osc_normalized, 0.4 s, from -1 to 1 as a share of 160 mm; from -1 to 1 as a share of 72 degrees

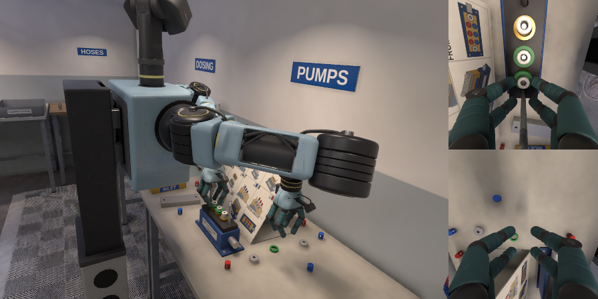R 372 -218 936, 0 0 -100, -100 0 0, 22, tips 19 -19 132, 19 19 131, -19 19 131, -19 -19 131. L 271 51 914, 0 -1 -100, -100 0 0, 20, tips 19 18 131, 19 -18 131, -19 -17 131, -19 17 131. Base. Camera -144 -723 1410, 48 82 -32, 87 -49 5

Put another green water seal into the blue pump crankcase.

[0.082, 0.167, -0.215, 0.002, 0.002, 0.123, 0.61, 0.000, 0.000, 0.000, 0.000, 0.000, 0.000, 0.000, 0.000, 0.000, 0.000, 0.000, 0.000, 0.001, 0.000, 0.044, 0.000, 0.000, 0.000, 0.59, 0.000, 0.000, 0.000, 0.000, 0.000, 0.000, 0.000, 0.000, 0.000, 0.000, 0.000, 0.000, 0.000, 0.000, 0.000]
